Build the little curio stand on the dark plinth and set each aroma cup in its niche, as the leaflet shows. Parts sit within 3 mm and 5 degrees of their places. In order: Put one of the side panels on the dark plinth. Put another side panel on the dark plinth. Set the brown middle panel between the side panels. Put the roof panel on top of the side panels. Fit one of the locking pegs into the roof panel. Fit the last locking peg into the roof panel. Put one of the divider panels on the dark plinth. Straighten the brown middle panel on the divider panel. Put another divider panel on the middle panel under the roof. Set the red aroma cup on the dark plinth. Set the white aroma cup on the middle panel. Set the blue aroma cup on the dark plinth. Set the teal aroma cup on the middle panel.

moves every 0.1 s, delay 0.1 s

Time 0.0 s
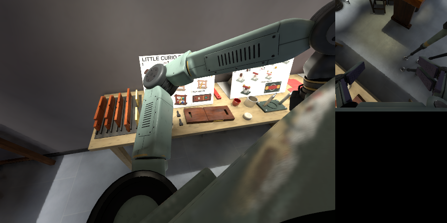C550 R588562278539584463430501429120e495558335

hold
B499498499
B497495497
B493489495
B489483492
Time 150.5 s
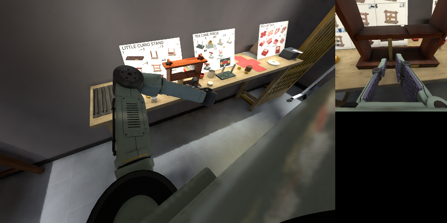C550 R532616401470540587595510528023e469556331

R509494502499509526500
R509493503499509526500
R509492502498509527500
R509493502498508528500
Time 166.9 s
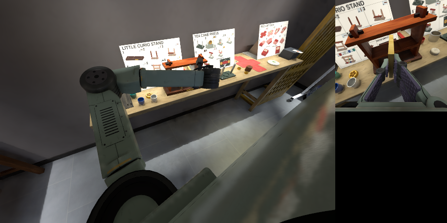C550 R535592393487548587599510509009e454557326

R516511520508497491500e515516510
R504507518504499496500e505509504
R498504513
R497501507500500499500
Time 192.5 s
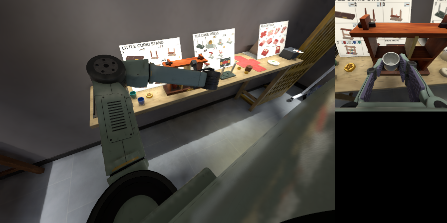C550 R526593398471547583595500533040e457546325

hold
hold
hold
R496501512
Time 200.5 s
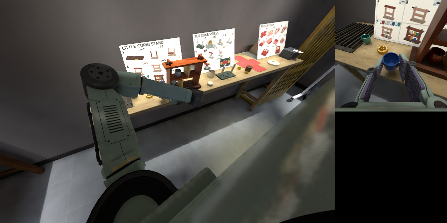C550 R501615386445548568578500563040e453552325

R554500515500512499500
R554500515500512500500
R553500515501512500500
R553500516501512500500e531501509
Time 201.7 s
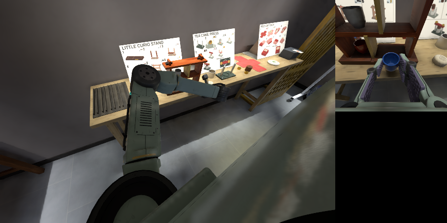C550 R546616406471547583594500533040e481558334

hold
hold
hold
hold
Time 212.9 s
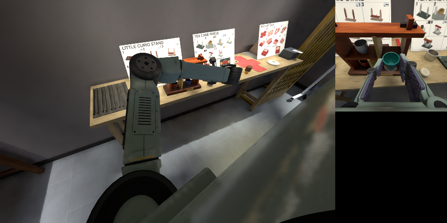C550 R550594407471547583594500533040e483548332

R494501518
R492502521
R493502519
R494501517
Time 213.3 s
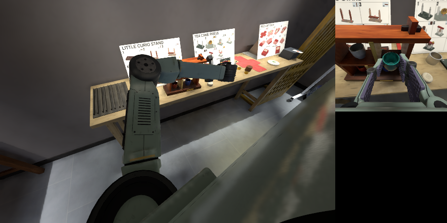C550 R548594415471547583595500533040e482550332

R495500515
R496501511
R498503506
hold
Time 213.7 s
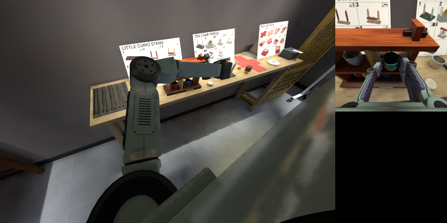C550 R546595420471547584595500533040e482551333

R500501500
hold
hold
R500500500500500499510
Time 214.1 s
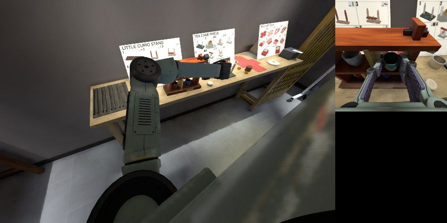C550 R546595420471547584595500532040e482551333

R500500500500500499504
R500500499501500500500
R501501498502500501500
R501501498504500502500
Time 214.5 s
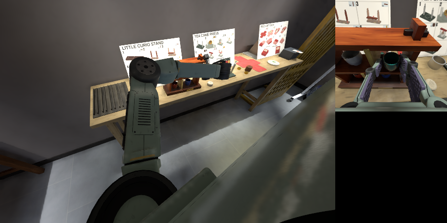C550 R546595420471546584595499532045e482551333

R501501498505500502500
R501500498505500502500
R501500497504500502500e503497499
R501501497504500501500
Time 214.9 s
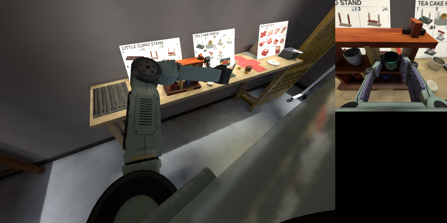C550 R546596419470539587595500532045e483551333

R501500498505500501500
R501500498504500502500
R501501497504500502500
R501500497505500501500
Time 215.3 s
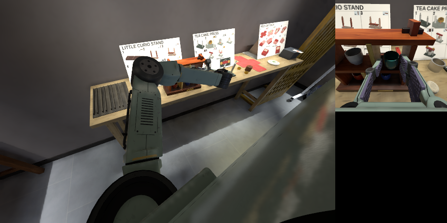C550 R547596418470532590595500532045e484551333

R501501498505500501500
R501501498504500502500
R501501498504500502500
R501500497505500502500
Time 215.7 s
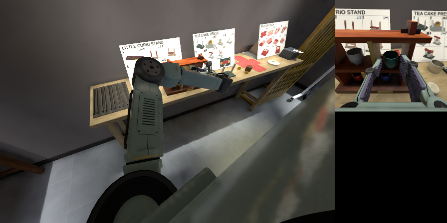C550 R547596417469525592595500532045e485552333

R501501497505500502500
R501501498504500501500
R500500498503500501500
R500500498503500501500
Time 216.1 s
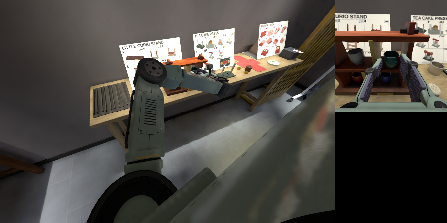C550 R547596416469519593595500532045e486552333

hold
hold
hold
R500500500500500500486
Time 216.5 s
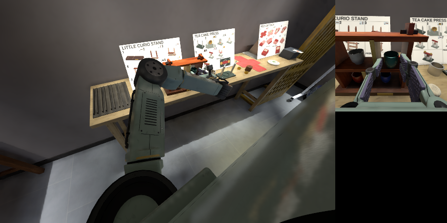C550 R547596416469517593595499532044e486553333

hold
hold
hold
hold
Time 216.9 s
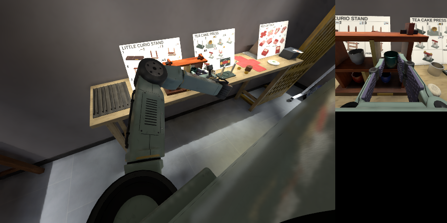C550 R547596416469517593595499532031e486553333

hold
R499500502
R498500506500499500500
R497501509
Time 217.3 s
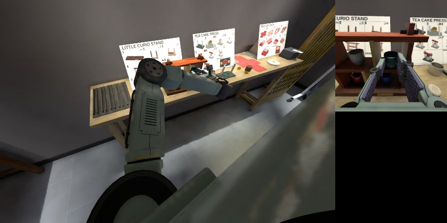C550 R547596417468517593595499532031e486553333

R498501509500499501500
R498500506
hold
hold
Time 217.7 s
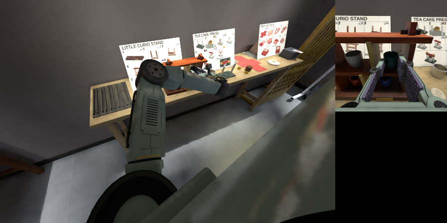C550 R546596419467517593594500533031e487554334

hold
hold
hold
R499500502
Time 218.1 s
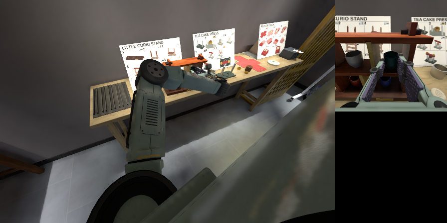C550 R546596419467517593594500533030e487554334

R499500503
R499500503
R500500502
hold
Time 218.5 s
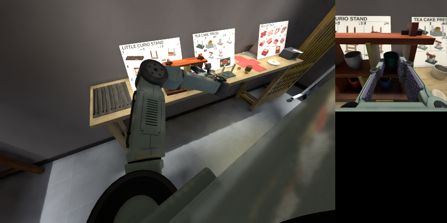C550 R546596421467517593594500533031e487554334

R500500499
R502500494
R504500487
R506500481
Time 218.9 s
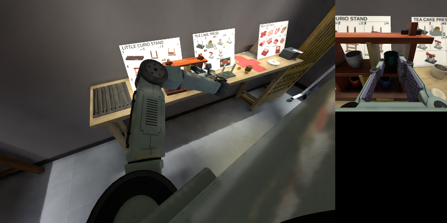C550 R547596418467517593594500533031e487554334

R507500479e503495499
R506500483e503495499
R504500489e502497499
R502501494
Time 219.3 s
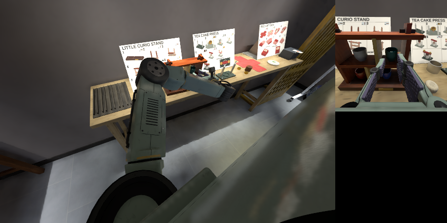C550 R549596410467517593594500533031e488552333

hold
hold
hold
hold
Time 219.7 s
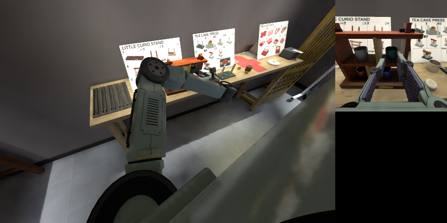C550 R549596410467517593594500533031e488552333

R503496492500501499540
R506492483500501499540
R509488475500500500540
R510487472500499501540
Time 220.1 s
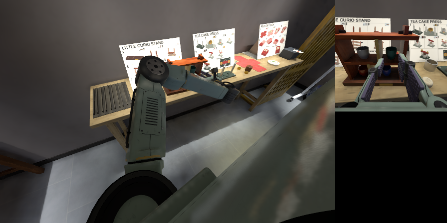C550 R552593403468517593595500532044e488550332

R509489475500499500540
R507491481500500500540
R505494487500500500540
R503496491500500500540
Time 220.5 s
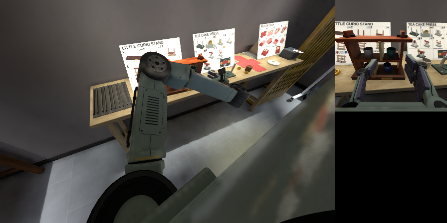C550 R555589395468517593595500533079e490547332

R502498496500500500540
R500499499500499500532
hold
hold
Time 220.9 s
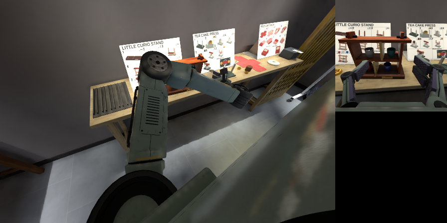C550 R555589393468517593594500533114e490547332

hold
hold
hold
hold
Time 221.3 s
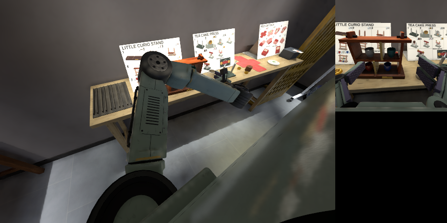C550 R555589393467517593594500533120e490547332

hold
hold
hold
hold
